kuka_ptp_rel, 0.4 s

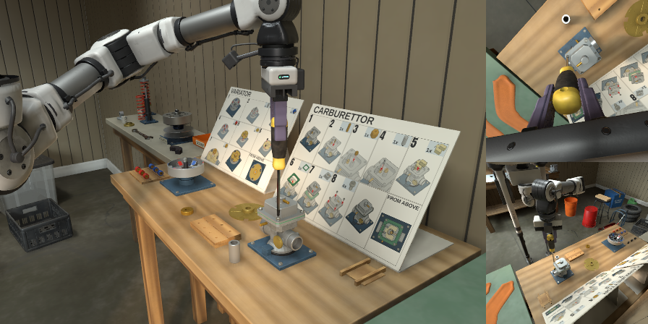R joints -50 107 74 101 70 102 146, 712 -33 283, 1 0 -100, 36 93 1, 31. Torso joints 646. Base. Camera 341 -644 462, 41 85 -32, 90 -44 -3

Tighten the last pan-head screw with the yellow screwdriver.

PTP_REL {A1 -1.35, A2 5.11, A3 3.95, A4 -0.18, A5 -4.01, A6 -4.80, A7 -45.31}
GRIP(21.7)
